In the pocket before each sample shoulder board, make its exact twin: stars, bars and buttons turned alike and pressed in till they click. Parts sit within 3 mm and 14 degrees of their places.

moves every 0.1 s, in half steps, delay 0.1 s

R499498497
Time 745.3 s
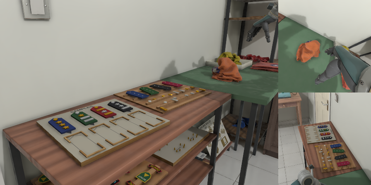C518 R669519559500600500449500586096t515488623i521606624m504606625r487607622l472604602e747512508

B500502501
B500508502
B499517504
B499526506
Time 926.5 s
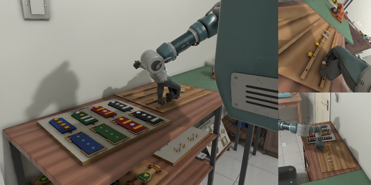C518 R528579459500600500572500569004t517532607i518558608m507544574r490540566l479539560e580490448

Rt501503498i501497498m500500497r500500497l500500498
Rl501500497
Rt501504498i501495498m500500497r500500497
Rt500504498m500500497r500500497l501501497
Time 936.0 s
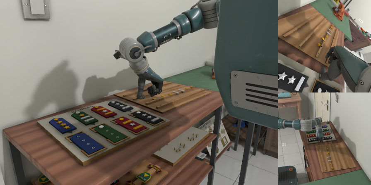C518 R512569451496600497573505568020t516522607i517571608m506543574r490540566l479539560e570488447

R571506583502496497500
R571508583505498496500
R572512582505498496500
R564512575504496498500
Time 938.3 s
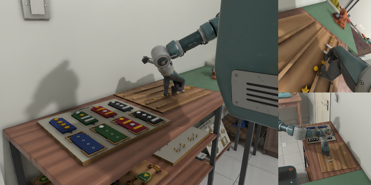C518 R536577482500600500570500571008t517529607i518561608m506543574r490540566l479539560e591492449

Rt500504500i500495500
Ri501495500
Rt501503500i501495500
Rt500499499i500499499
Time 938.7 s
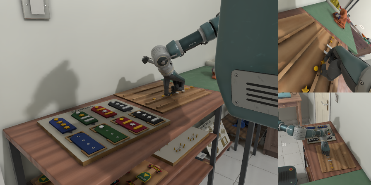C518 R537577482500600500570500571002t517533607i519556609m506543574r490540566l479539560e591492449

Rt500502497i500497497m500500499r500500499l500500499
Rt501504497i501496497m501500497r500500497l501500497
R498494496t500502499i500497499
R498488496m500500497r500500497
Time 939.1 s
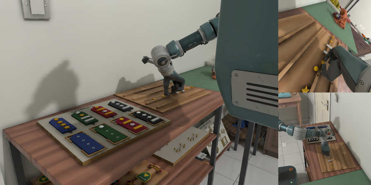C518 R536577482500600500570500571002t518533606i519557608m507543571r490540564l479539557e591492449

R498482496m500500497r500500497l500500498
R496478491i501496498m500500497
R488476478501500498500
R478476463m500501498r500501498l500501499
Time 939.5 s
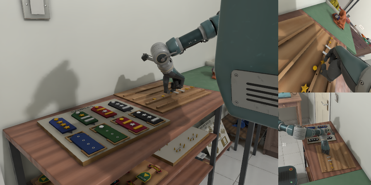C518 R536574481500600500570500571002t518533607i518556609m507543568r490540561l479539555e592490449

R462480444
R452486426
R443492413
R441498409
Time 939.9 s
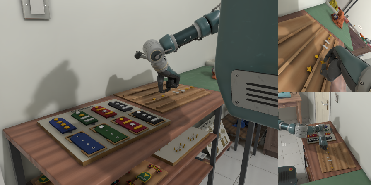C518 R527570469500600501570499571002t518533607i519556609m507544567r490541560l478540555e586489449

R439500408
R440500407
R439498408
R439500408e420506481
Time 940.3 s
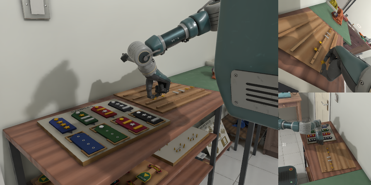C518 R515570450500600501570499571002t518533607i519556609m507544567r490541560l478540555e572490447

R439500408e420498477
R440498407e412486467
R442498408e415488462
R439498408e413484454
